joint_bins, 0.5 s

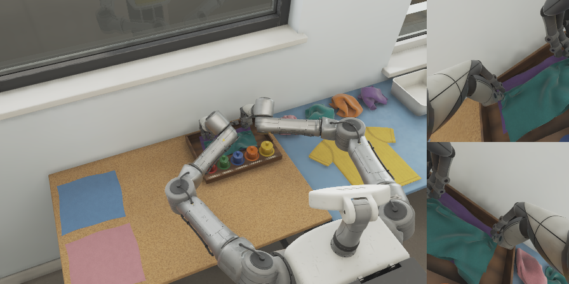R joints 83 35 -77 76 54 -65 66, 837 -78 77, 4 0 -100, 100 2 4, 0, tips 18 47 132, 27 57 136, 6 54 135, -12 56 131. L joints 76 35 -66 77 48 -71 63, 834 97 77, 4 -1 -100, -100 -2 -4, 0, tips 18 -46 134, 26 -57 136, 6 -54 135, -11 -56 131. Torso joints 561. Base. Camera -311 506 1338, 64 -24 -73, -36 -93 -2

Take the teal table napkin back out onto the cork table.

125 128 128 130 127 129 129 80 126 114 128 127 141 127 129 140 128 128 139 128 126 129 128 128 129 127 126 77 126 142 128 127 116 127 128 115 128 128 117 128 128 128 128 128
